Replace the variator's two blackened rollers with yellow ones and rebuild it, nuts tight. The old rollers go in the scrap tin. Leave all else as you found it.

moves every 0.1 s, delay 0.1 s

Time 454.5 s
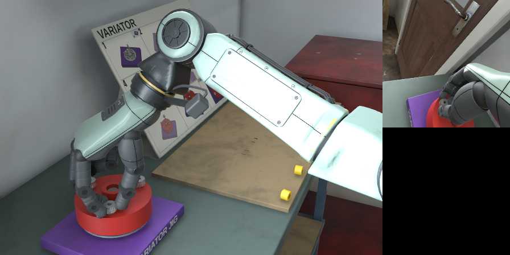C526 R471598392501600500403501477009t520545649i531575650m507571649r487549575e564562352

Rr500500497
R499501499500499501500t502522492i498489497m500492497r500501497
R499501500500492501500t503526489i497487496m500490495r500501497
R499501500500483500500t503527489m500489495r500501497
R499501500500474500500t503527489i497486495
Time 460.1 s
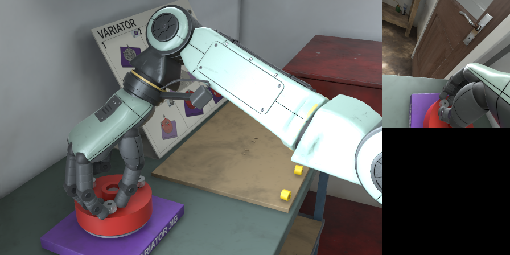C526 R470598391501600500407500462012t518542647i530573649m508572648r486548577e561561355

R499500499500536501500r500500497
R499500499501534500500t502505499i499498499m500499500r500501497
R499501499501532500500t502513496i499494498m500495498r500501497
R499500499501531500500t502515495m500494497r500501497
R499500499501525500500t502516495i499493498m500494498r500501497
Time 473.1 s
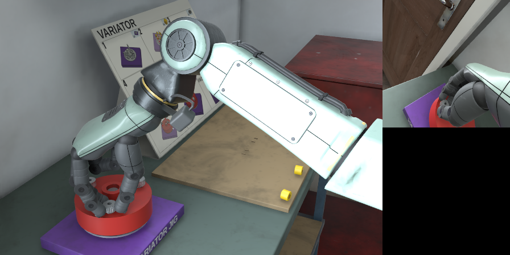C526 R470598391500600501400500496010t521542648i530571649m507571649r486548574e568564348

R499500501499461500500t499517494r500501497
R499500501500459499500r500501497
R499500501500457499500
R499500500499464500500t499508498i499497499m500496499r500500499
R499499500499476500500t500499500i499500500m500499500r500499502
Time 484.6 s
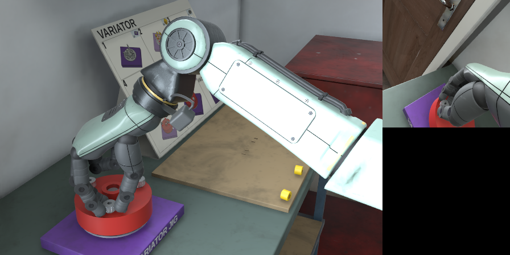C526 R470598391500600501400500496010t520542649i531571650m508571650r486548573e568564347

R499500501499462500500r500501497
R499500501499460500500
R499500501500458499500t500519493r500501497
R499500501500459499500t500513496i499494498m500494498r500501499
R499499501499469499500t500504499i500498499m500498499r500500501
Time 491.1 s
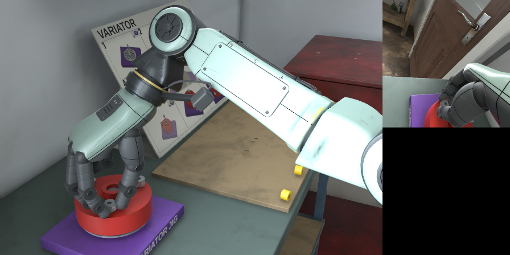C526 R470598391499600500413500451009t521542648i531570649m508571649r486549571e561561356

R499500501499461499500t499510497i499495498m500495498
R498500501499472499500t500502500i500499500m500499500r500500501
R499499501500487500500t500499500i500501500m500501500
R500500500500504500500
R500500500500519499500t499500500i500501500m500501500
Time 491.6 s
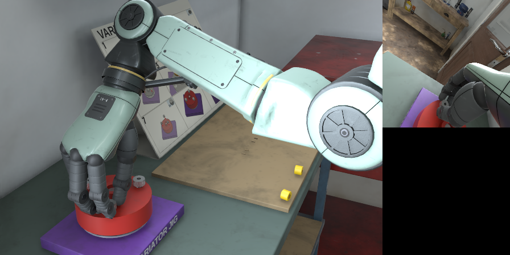C526 R470598391499600500446500416013t522540649i531572650m508572649r486549571e548552366

R500500500500533499500t500499500m500501500
R500500499500541500500t500498500i500502500m500502500
R501500499500542501500t500498499i499502499
R501500499501540501500
R500501499501538500500i500501500r500499502
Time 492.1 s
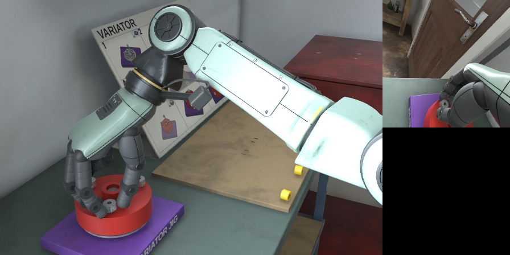C526 R470598391500600500405500468017t521538648i531574649m508575649r486549571e561561356

R500501498500536500500t499498501i500502501r500499505
R500500499501534501500t499502501i500499501m500497500r500499509
R500500499501533500500i500496500m500496500r500500507
R499500499501531500500t499505500i500495500m500496500
R499501499501525500500t499505500i500495500m500499500
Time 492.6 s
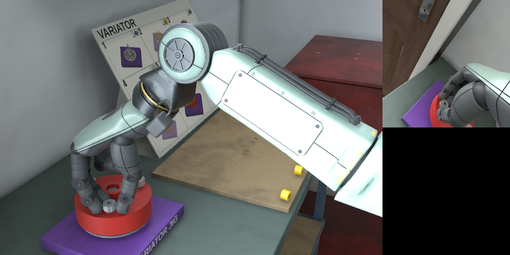C526 R470598391500600499406500534015t520539649i531573650m508573650r486548579e571565344

R500501499501518500500t500501500i500499500
R500500499500503500500t502508497i499497498m500496498r500500498
R500501500500488500500t503515495i499494498m500492497r500500496
R500501501500478500500t503517494i499493497m500491496
R500500501500472500500t502518494i499492497r500500496
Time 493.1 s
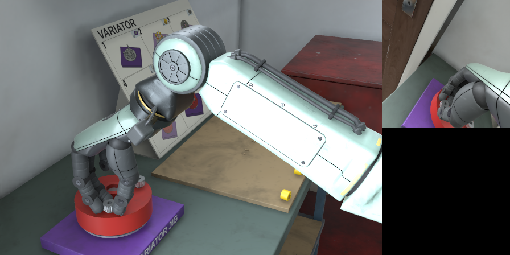C526 R470598391500600500409500541010t520541648i531571650m508571649r486548577e572565342

R500500500500468500500t501517494r500500497
R500499500500466500500r500500497
R500499501500466500500r500501497
R500500501500464500500
R500500501500462499500r500501497
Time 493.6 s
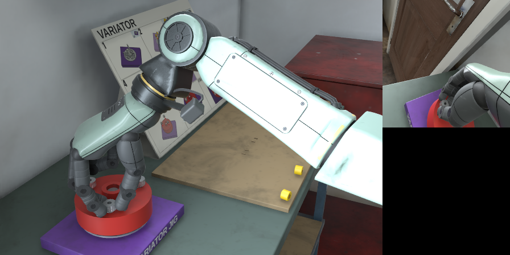C526 R470598391499600501402500479010t521542648i531571649m508571649r486549572e566563350

R499499501499460499500
R499499501499458499500r500501497
R499499500500461500500t500510497i499495499m500495498r500500499
R499499500500472500500t500502500i500499500m500499500r500500501
R500499500500484499500t500499500i500501500m500501500
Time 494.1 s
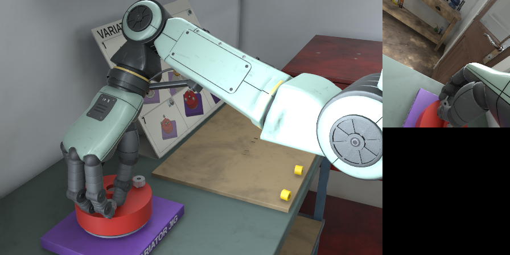C526 R470598391499600500442500418010t521541648i531571650m508571649r486550569e551554364

R500500500500494499500
R500500500t500500499i500501499m500501499
Rt500500499i500501500m500501500
Rt499499500i500502500m500503500
R500500500500503500500
R500500500500511500500
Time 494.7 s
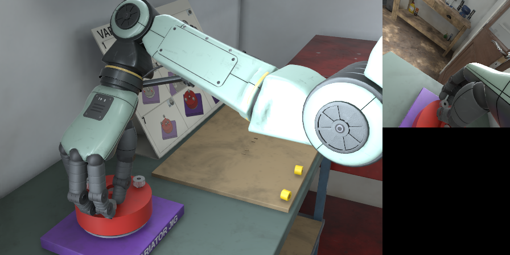C526 R470598391500600500449500414016t521539648i531574649m508574649r486550570e547552367

R501500500500521500500t500499500r500499502
R501500499500533500500t500499500i500501500m500501500r500499505
R501500499500540500500t499498500r500499507
R501500498501541501500i499501500
R500500498501540501500r500500504
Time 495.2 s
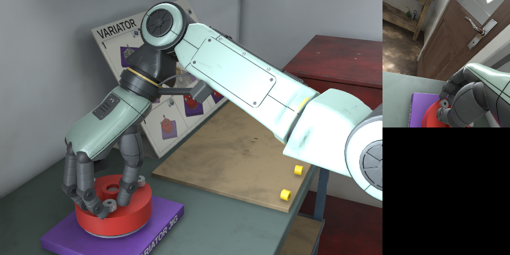C526 R470598391501600500412500453019t520537648i531575649m508576649r486549576e557559359

R500500499500538500500i500501501m500500501
R500500499500536500500i500502501m500501501r500500502
R500501499501535501500t500503500i500498500m500497500
R500501499501533500500i500494500m500495500
R499500499501531500500t500504501m500495500
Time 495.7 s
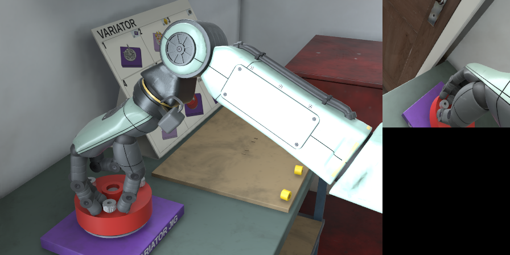C526 R470598391500600499402500522018t519538648i531575650m508575650r486549580e569565346

R499500499501526500500t500503500i500495500m500495500
R500500499501518500500t500499500i500498499m500499499
R500500499501503500500t501506498i499497499m500496498r500500499
R500500500500488500500t502513496i499494498m499493497r500500496
R501500500500477500500t502518494i498491497m499490496
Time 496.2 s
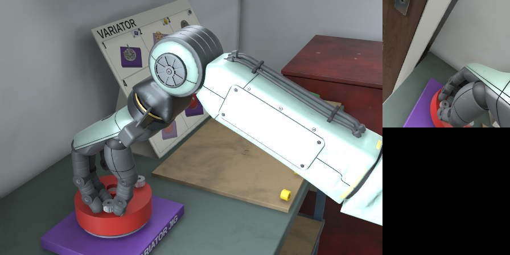C526 R470598390500600500412500548012t519540648i531570650m508572650r486549579e572565342

R501500501500471500500i498491497r500500496
R500500501500469500500i498490497m500491496r500500497
R500500501500467500500t499516495r500500497
R500500501500465500500r500501497
R500500501499464500500r500501497
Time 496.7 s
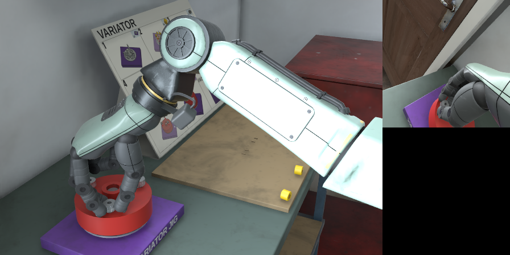C526 R470598391500600501400500493009t521541648i531569650m508571650r486549573e568564348

R500500502499462499500
R499500502500459499500r500501497
R499500502500458500500
R499500502499461500500t499510497i499495498m500495498
R499499501499472499500t500502500i500499500m500499500r500499501
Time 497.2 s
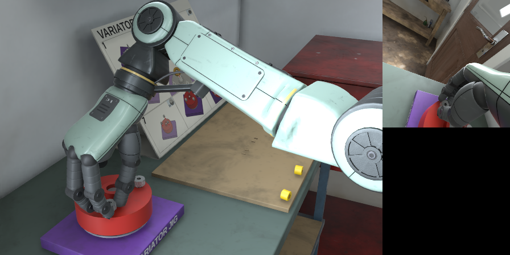C526 R470598391499600500433500426009t521541648i531569650m508571650r486550569e554557362

R499499501500487499500t500499500i500501500m500501500r500499502
R499500500500504499500
R500500500500520499500t499499500i499500500m500501500
R501500500500533500500i499501500m500501500
R501500500501540500500t500497500i500503500m500504500
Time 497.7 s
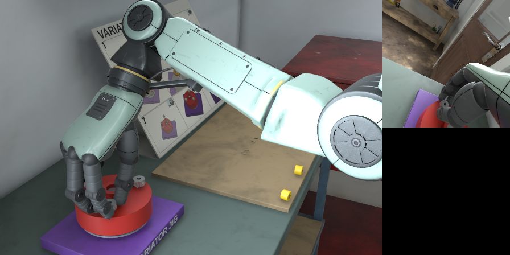C526 R470598391500600500431500428014t521539649i531572651m508573650r486549571e551554364

R501501499501542500500i500503499
R500501499500540501500t500498500
R500500499500538501500t500501500
R500500499501536500500t499500500m500499500r500499507
R500501498501534500500t499504500i500497500m500496500r500499509
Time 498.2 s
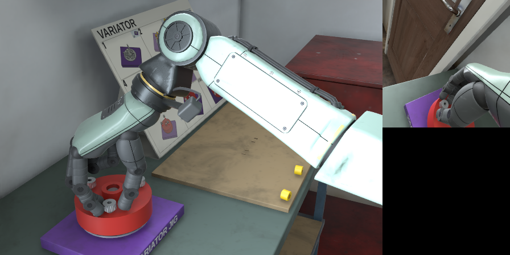C526 R470597391500600499400500496019t521537649i531575650m508576650r486549571e566563350

R500501498501532500500t499505500i500496500m500495500
R500500499501531500500m500495500
R500500499501526500500t500502500i500496500m500499500
R499500499501518500500t501505498i499498499m500497498r500500499
R500501500500503500500t502512496i499495498m500494497r500500497
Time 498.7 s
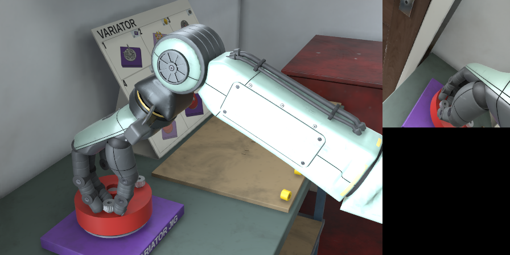C526 R470597390500600500413500550013t519540649i531571650m508573651r486548580e572565342

R500501500500488500500t503519493i498493497m499490495r500500496
R500500500500477500500m499491496
R500500501500471500500r500500497
R500499501500469500500t501517495i499492498r500500497
R500499501500467500500r500500497
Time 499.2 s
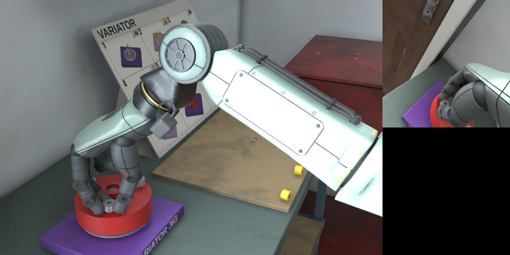C526 R470598391500600500402500519010t521542648i530571649m508571649r486549575e571565344

R499500501500465500500i499492497r500501497
R499500501499464500500t500517494r500501497
R500500501499462499500
R499500501500459499500m500493497r500501497
R499500501500457499500
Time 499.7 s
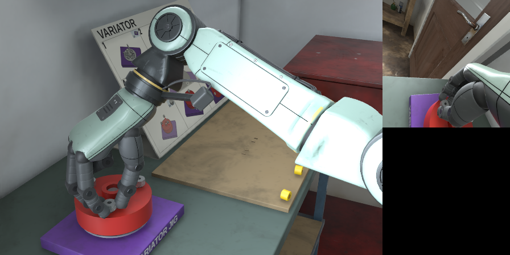C526 R470598391500600501413500451009t521542648i531571649m507571649r486550571e561561356

R499499500499461500500t500510497i499495499m500496499
R499499500499473500500t500502500i500499500m500499500r500499501
R499499500500487499500t500499500i500501500m500501500r500499502
R500500500500504499500
R500500499500520499500t499500499i500501499m500501499
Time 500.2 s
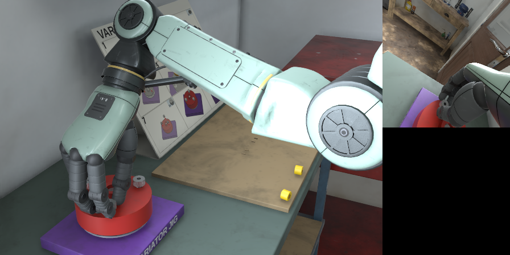C526 R470597391499600500446500416013t521540649i531572650m508572650r486549570e548552366

R501500499500533500500t499500500i500501500m500501500
R501500499500540500500t500498500i500503500m500503500
R501500499500542500500m500502500
R500501498500541500500i500501500
R500501498501538501500t500499500m500501500r500499504
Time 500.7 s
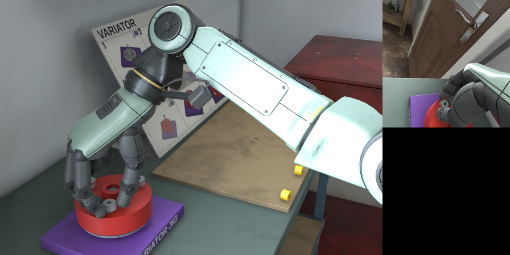C526 R470597391501600500405500468018t520538649i531575649m508574649r486549571e561560356

R500500499501536501500t499500500i499501501r500499509
R500500499501535500500t499504500i499498500m501497500
R500500499501533500500i499496500
R500501499501531500500t500504500i500495500m500496500
R500501499500525500500t500499500i500496500m500501500
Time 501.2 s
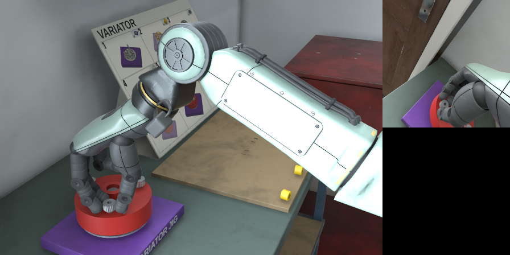C526 R470597391500600500406500534014t519540649i530573650m509573650r486548579e570565344

R500500499500518500500t501503499i500500499m500499500
R500501500501504500500t502511497i499498499m500496498r500500498
R500501500501488500500t502518495i499494498m499492497r500500496
R501500501500477500500i499493498m499492497
R500500501500472500500t501517494i499492497m499491496r500500496
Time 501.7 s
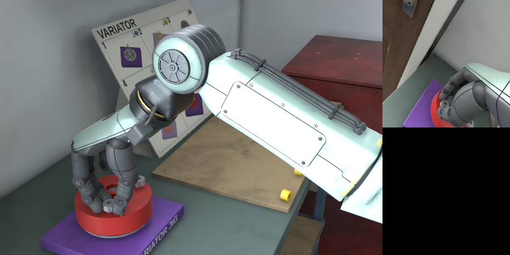C526 R470598390500600500409500541010t520542648i530571650m508573649r486548577e572565342

R499500501500469500500r500500497
R499500502500466500500r500500497
R499500502500465500500t499516494m500492497r500501497
R499500502499464500500
R499499502499461500500m500493497r500501497
